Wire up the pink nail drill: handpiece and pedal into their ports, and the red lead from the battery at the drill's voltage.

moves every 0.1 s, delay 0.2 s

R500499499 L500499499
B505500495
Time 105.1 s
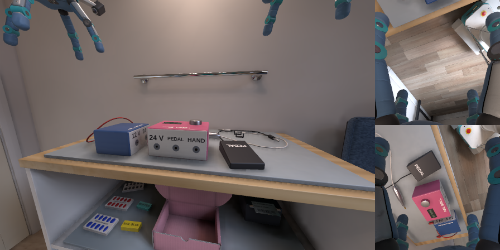C512 R545463307500600499403500475126t500427623i572500623m500572623r428500623e611418279 L434470321500600500597501525126t500573623i573500623m500427623r427500623e397429259

B518500483
B531499468
R501500503 L501500504 B535499462
R501499501 B529499467
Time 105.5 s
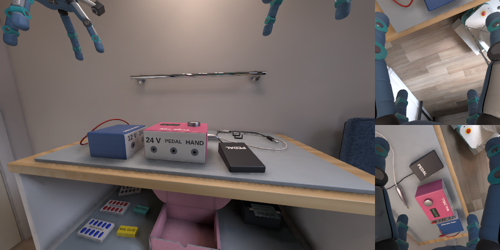C512 R545463307500600500403500475126t500427623i572500623m500572623r428500623e611419279 L434470320500600500597500525126t500573623i573500623m500427623r427500623e397430260

L501497497 B516497486
hold
hold
hold
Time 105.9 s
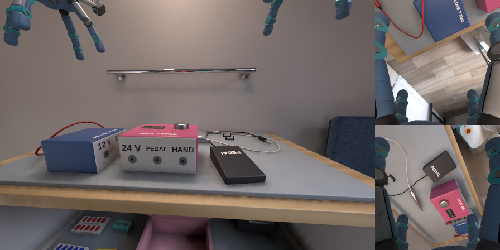C512 R545463307500600499403499475126t500427623i572500623m500572623r428500623e611419279 L434470320500600499597501525126t500573623i573500623m500427623r427500623e397429259

hold
hold
hold
hold
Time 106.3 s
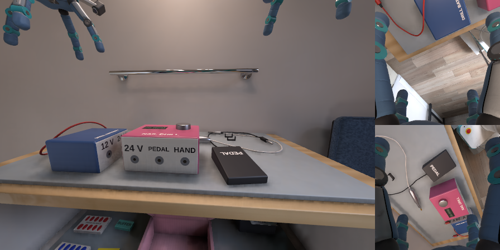C512 R545463307500600499403500475126t500427623i572500623m500572623r428500623e611419279 L434470321500600499597500525126t500573623i573500623m500427623r427500623e397429259

hold
hold
R493501496498496504500t500502500i498500500m500498500r502500500 B500500500
R485503493496492508500t500511500i489500500m500489500r511500500
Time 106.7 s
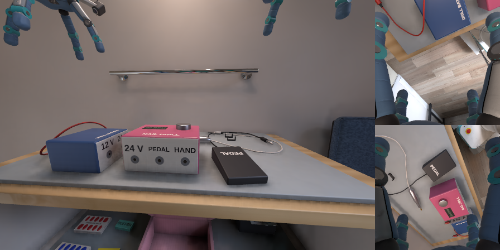C512 R545463307500600499403500475126t500427623i572500623m500572623r428500623e611419279 L434470321500600499597501525126t500573623i573500623m500427623r427500623e397429259

R478504492494489513500t500512500i488500500m500488500r512500500
R473503489493487516500t500510499i490500499m500490499r510500499
R470501487492486519500t500507499i490500499m500490499r510500499
R467499487492486522500t500506500i489500500m500489500r511500500
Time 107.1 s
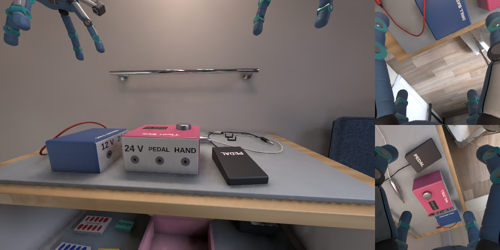C512 R535465304483598490410480461107t500440623i560500623m500560623r440500623e611421282 L434470321500600499597501525126t500573623i573500623m500427623r427500623e397429259

R467496488493488524500t500505500i488500500m500488500r512500500
R467493488494489524500t500506500i488500500m500488500r512500500
R469489490496490524500t500507500i488500500m500488500r512500500e502508507
R471487493497493524500t500508500i488500500m500488500r512500500
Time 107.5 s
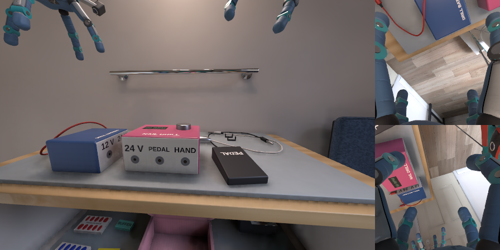C512 R522464298457587475429451450089t500446623i549500623m500549623r451500623e611424285 L434470321500600499597501525126t500573623i573500623m500427623r427500623e397429259

R477487496497496521500t500508500i488500500m500488500r512500500
R483489498498497517500t500509500i488500500m500488500r512500500
R491493499499498509500t500512500i488500500m500488500r512500500
R498497499500500503500t500512500i495500500m500495500r505500500
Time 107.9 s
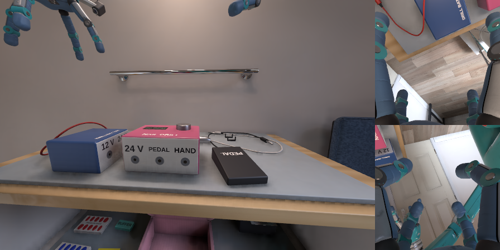C512 R509458296433565466456427447063t500457623i533500623m500533623r467500623e612429289 L434471321500600499597501525126t500573623i573500623m500427623r427500623e397429259

Rt500512500i495500500m500495500r505500500
Rt500504500
R500499499t500511496i480500492m500480492r520500492
Rt500503500i499500500m500499500r501500500
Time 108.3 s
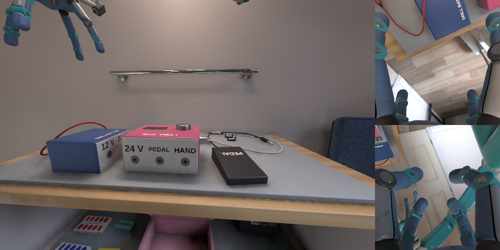C512 R508457296431563466458426447042t500470623i526500623m500526623r474500623e612430289 L434471321500600499597501525126t500573623i573500623m500427623r427500623e397429259

R500498498t500511497i485500494m500485494r515500494
R500498497t500523488i473500481m500473481r527500481
Rt500499501i507500502m500507502r493500502
Ri517500507m500517507r483500507
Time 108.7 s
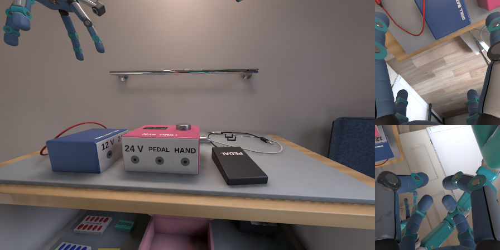C512 R508457296431564466458426447010t500485618i508500616m500508616r492500616e612430289 L434471321500600499597501525126t500573623i573500623m500427623r427500623e397429259

Rt500487507
hold
R500498499
R498497499499499503500
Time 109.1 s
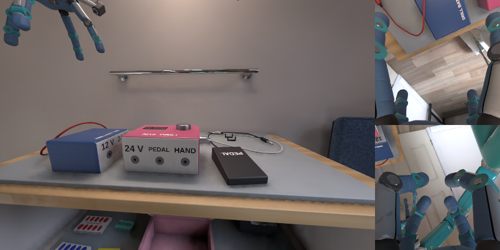C512 R508457295431564466458426447034t500476623i523500623m500523623r477500623e612430289 L434471321500600499597501525126t500573623i573500623m500427623r427500623e397429259

R494494499499499507500
R489490500500500511500
R486486502499500514500
R484484505499501518500e501507504
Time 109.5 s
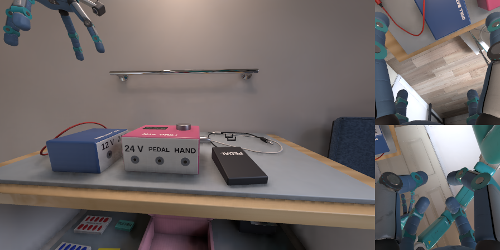C512 R505455295425556465466422448036t500475623i524500623m500524623r476500623e612431290 L434471321500600499597501525126t500573623i573500623m500427623r427500623e397429259

R483481509500504522500e503509504
R484478515500508523500e504513506
R486477522500511524500e505515507
R489479530501515523500e505517507
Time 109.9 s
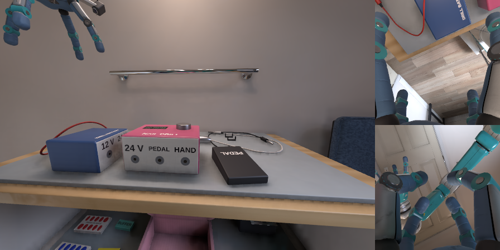C512 R497446300410530469488414450036t500475623i524500623m500524623r476500623e613435293 L434470321500600500597500525126t500573623i573500623m500427623r427500623e397429259

R494484538502520520500e506518506
R500491546501525517500e506519506
R506500551501528511500e507520505
R513511553500529504500
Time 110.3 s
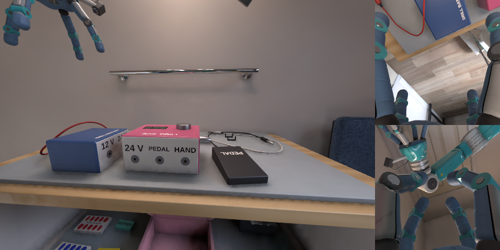C512 R494439315400504493500414449036t500475623i524500623m500524623r476500623e614441295 L434470321500600499597500525126t500573623i573500623m500427623r427500623e397429259

R519523553499529498500e507520503
R524533549498529492500e508522503
R528544541496526486500e507521502
R531551531494522482500e507519500
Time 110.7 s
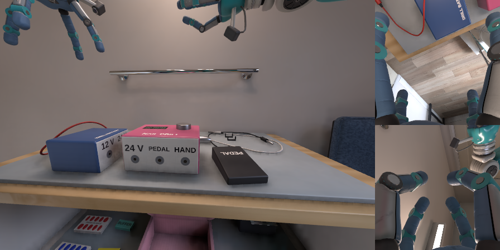C512 R502450342409504541476414455036t500475623i524500623m500524623r476500623e618451297 L434470321500600500597500525126t500573623i573500623m500427623r427500623e397429259

R533555522492518478500e508519499
R533554512491513476500e506517499
R531551503490509477500e506513498
R529547496490506478500e505512498
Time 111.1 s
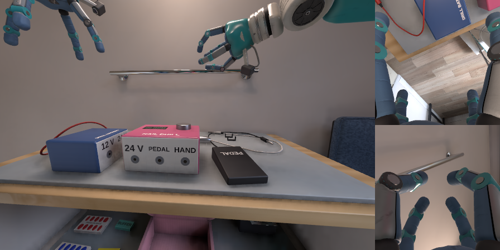C512 R515471353427531561444421473036t500475623i524500623m500524623r476500623e621458297 L434470321500600499597500525126t500573623i573500623m500427623r427500623e397429259

R526540492491502480500e504511498
R521532490491500484500e503507498
R517524490493500487500e503504498
R512517492495499491500e501503499
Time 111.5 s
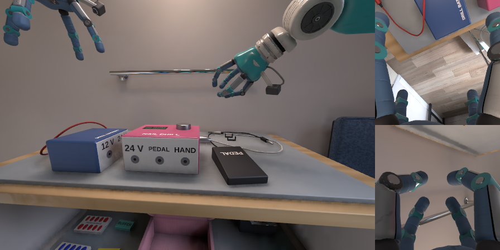C512 R528494350447563557419443489036t500475623i524500623m500524623r476500623e624464295 L434470321500600499597501525126t500573623i573500623m500427623r427500623e397429259

R507509495497499495500e500504500
R503502498498500498500
hold
hold
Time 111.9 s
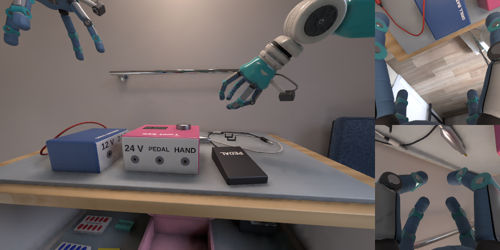C512 R532499348453570553414450491036t500475623i524500623m500524623r476500623e625465295 L434470321500600499597501525126t500573623i573500623m500427623r427500623e397429259

R500498499
hold
hold
hold
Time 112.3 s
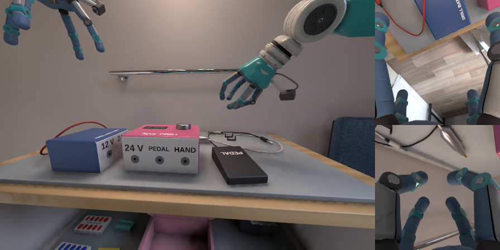C512 R532499348453571553414450491036t500475623i524500623m500524623r476500623e624465295 L434470321500600499597501525126t500573623i573500623m500427623r427500623e397429259

R501498499
hold
hold
hold
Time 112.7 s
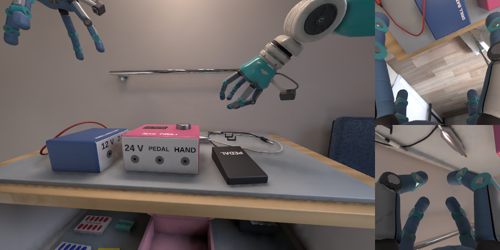C512 R532499348453571553414450491036t500475623i524500623m500524623r476500623e625465295 L434470321500600499597501525126t500573623i573500623m500427623r427500623e397429259

R501501505499497497500
R503505512498494495500
R505510519497490492500
R506513525497487489500
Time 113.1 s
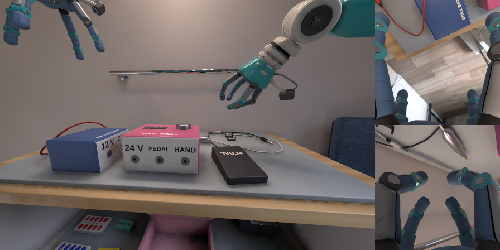C512 R533500351454574549413453488036t500475623i524500623m500524623r476500623e624465296 L434470321500600499597500525126t500573623i573500623m500427623r427500623e397429259

R507516531496485486500
R508518535497483485500
R509519536498482484500
R509518534499482483500
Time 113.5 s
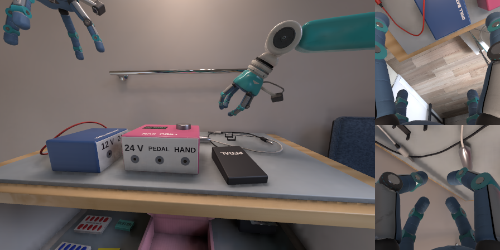C512 R536507362459583537410467473036t500475623i524500623m500524623r476500623e619468301 L434470321500600500597501525126t500573623i573500623m500427623r427500623e397429259

R508517532500483484500
R507516529502485486500
R506513524502488489500
R504508517502492492500
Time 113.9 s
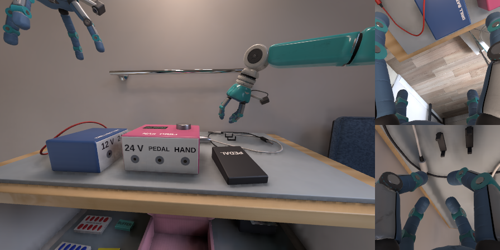C512 R540517378473593525416490447036t500475623i524500623m500524623r476500623e603472312 L434470321500600500597501525126t500573623i573500623m500427623r427500623e397429259

R502503508502496495500
hold
hold
R498505501499502501500t500503499i497500500m500497500r503500500
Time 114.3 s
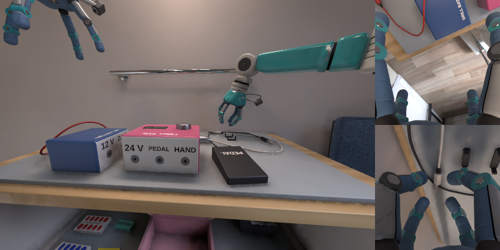C512 R541520383479595524420497440036t500475623i524500623m500524623r476500623e598473314 L434470321500600499597501525126t500573623i573500623m500427623r427500623e397429259

R496513504498504501500t500505498i495500498m500494498r506500498
R495520505498505501500t500503500i497500500m500497500r503500500
R494522505498504501500t500505499i493500498m500493498r507500498
R496519503498503501500t500500501i500500501m500501501r499500501
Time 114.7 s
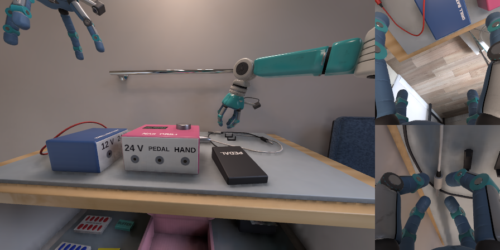C512 R540526384479595523417495445028t500479622i521500622m500521622r480500622e595476315 L434470321500600499597500525126t500573623i573500623m500427623r427500623e397429259

R499514502t500504498i494500498m500494498r506500498e494505503
R501508501499500500500t500502500i500500501m500499501r500500501
R500502500t500503501i498500501m500497501r502500501
R500502500r502500501
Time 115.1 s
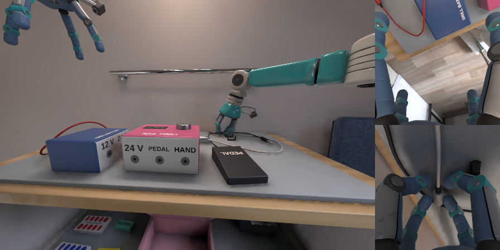C512 R539533385478595522416493447022t500482622i517500621m500517622r483500622e593479316 L434470321500600499597501525126t500573623i573500623m500427623r427500623e397429259

Rt500503501i499500502m500496501r503500501
R500503500t500505500i499500502m500495500r504500500
R500504500i498500502m500499500r504500500
R500505500t500502499i499500501m500498499r502500499
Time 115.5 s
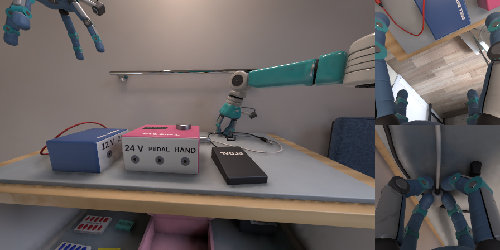C512 R539533386478595521416493447016t500486623i514500622m500515624r484500623e592479316 L434470321500600500597500525126t500573623i573500623m500427623r427500623e397429259

R500506500t500505497i495500497m500490495r509500495
Rt500505497i495500497m500488495r511500495
R500504500t500505498i495500498
R500500499t500505498i494500498m500487495r512500495
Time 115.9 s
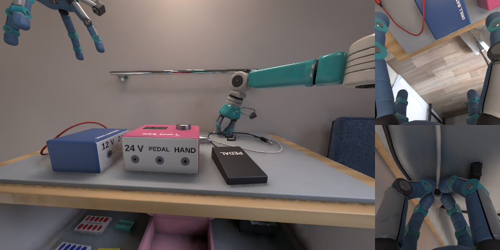C512 R539533386478595521416493447012t500489622i511500621m500515623r485500623e592479316 L434470321500600500597500525126t500573623i573500623m500427623r427500623e397429260

R500495498t500506497i493500497m500486494r513500494
R500489497501500500500t500507497i492500496m500485493r514500494
R500484496502500500500t500507496i491500495m500484491r516500492
R500484496503500499500t500508495i490500494m500482490r517500491
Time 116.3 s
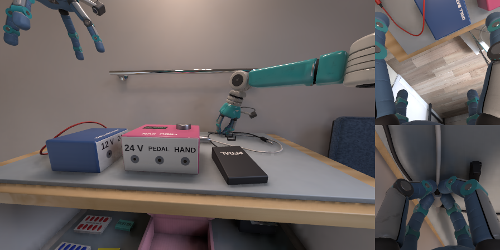C512 R538531385478595522416493447011t500490622i510500621m500514624r485500623e593478316 L434470321500600499597501525126t500573623i573500623m500427623r427500623e397429259

R500486497t500509495i489500493m500481489r518500490
R499491497t500509495i488500493m500480489r519500489
Ri489500493
R500498499
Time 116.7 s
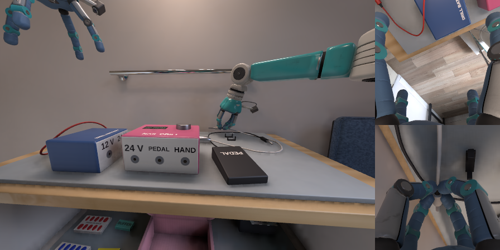C512 R538526384479595524416495446010t500491622i509500621m500514624r485500623e595476315 L434470321500600499597501525126t500573623i573500623m500427623r427500623e397429259

hold
R500498498
R498497491500503500500
R497496482500507500500
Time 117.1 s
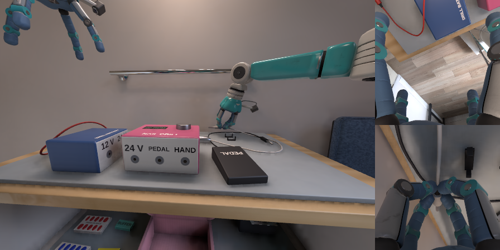C512 R538526384479595524416495446010t500491621i509500621m500514624r485500623e595476315 L434470321500600499597501525126t500573623i573500623m500427623r427500623e397429259

R495494473500511501500
R493493465499514502500
R493493462499516501500e514490493
R493494460499517501500
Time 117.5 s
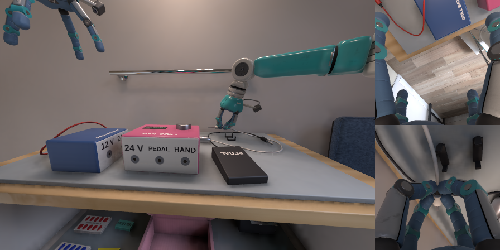C512 R536524373482595527408494460010t500491621i509500621m500514624r485500623e601474313 L434470321500600499597501525126t500573623i573500623m500427623r427500623e397429259

R492495460499517501500
R492496460499516502500
R492495460499517502500
R492495460499517501500
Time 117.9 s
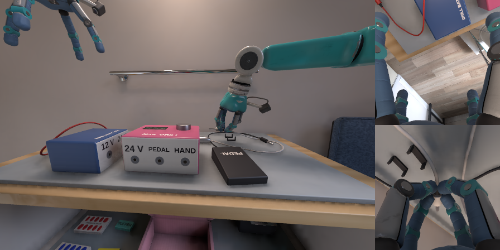C512 R533523356487594531402492484010t500491621i509500621m500514624r485500623e605471311 L434471321500600499597501525126t500573623i573500623m500427623r427500623e397429259

R491496460499516501500
R491496460499517502500
R491496460499517502500
R491496460500517501500e486497507
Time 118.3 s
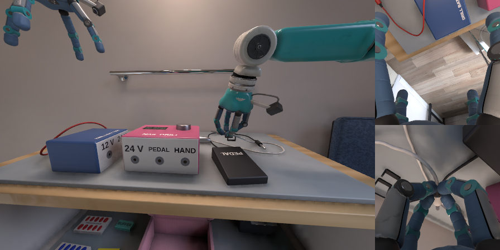C512 R529521338493594532401490510010t500491621i509500620m500514624r485500623e604470311 L434471321500600499597501525126t500573623i573500623m500427623r427500623e397429259

R491497460500517501500e482496508
R490497461499517501500
R490497460499517501500
R489498460500516502500
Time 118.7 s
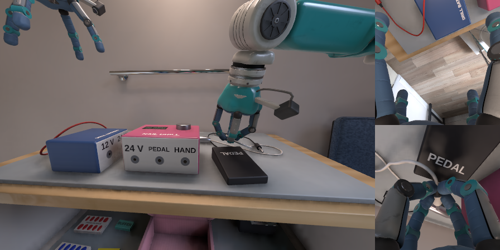C512 R525520321500594533407488535010t500491621i509500620m500514624r485500623e596469315 L434470321500600499597500525126t500573623i573500623m500427623r427500623e397429259

R487499461500516502500e464497509
R486500462500517501500e459487508
R484503463500516500500e454479505
R481506464500515500500e450484503
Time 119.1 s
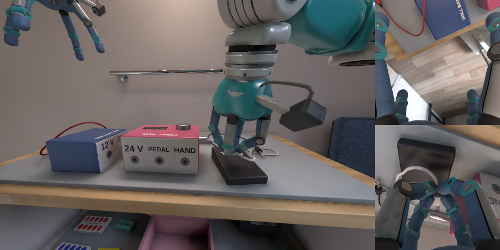C512 R520520306505594533417486554010t500491621i509500620m500514624r485500623e585468318 L434470321500600499597501525126t500573623i573500623m500427623r427500623e397429259

R478508466500514501500e447487498
R475509471500511501500e451491496
R472509482500506500500
R471509492500503500500
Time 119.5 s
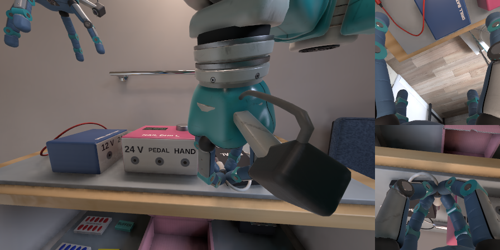C512 R510524290512594532431485571010t500491621i509500620m500514624r485500623e558460318 L434471321500600499597501525126t500573623i573500623m500427623r427500623e397429259

R475506501
R481505504500499501500
R490502502
R497500500
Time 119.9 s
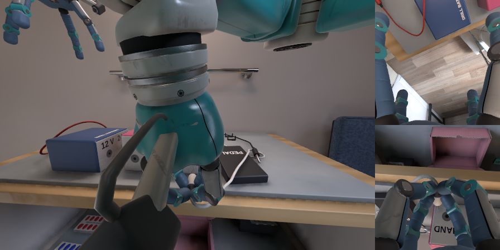C512 R499527289513594532433485573010t500491621i509500620m500514624r485500623e547462316 L434470321500600499597501525126t500573623i573500623m500427623r427500623e398429259

hold
R500499500501500500500
hold
R500498499
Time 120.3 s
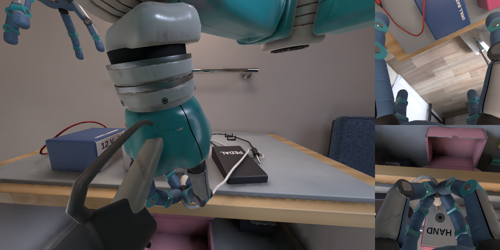C512 R498527289512594532433484572010t500491621i509500620m500514624r485500623e546462316 L434470321500600499597501525126t500573623i573500623m500427623r427500623e397429259

hold
R499498502501500500500
R498497506503501500500
R498496508504501500500
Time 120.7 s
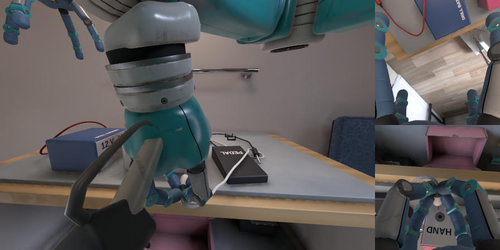C512 R498527289512594532433484572010t500491621i509500620m500514624r485500623e546462316 L434470321500600499597501525126t500573623i573500623m500427623r427500623e398429259

R498496509504501500500
R500497514
R501498520
R502498522
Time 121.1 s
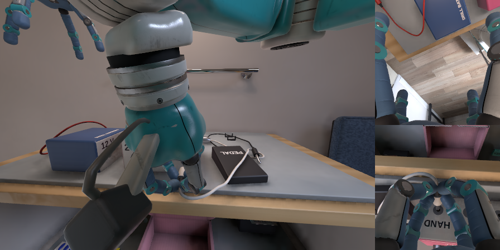C512 R497526295513592537434480572010t500491621i508500620m500514624r485500623e547461316 L434470321500600499597500525126t500573623i573500623m500427623r427500623e398429259

R502498522t500509495i488500493m500479488r520500489
R502498517t500511494i486500492m500476486r522500487
Rt500512493i484500490m500474484r525500485
Rt500513492i483500489m500473483r526500484
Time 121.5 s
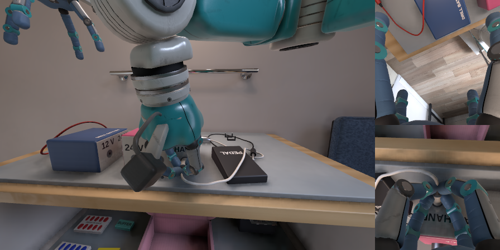C512 R498526302513592536433481572010t500491621i509500620m500514624r485500623e552461317 L434470321500600500597500525126t500573623i573500623m500427623r427500623e397429260

hold
hold
hold
hold
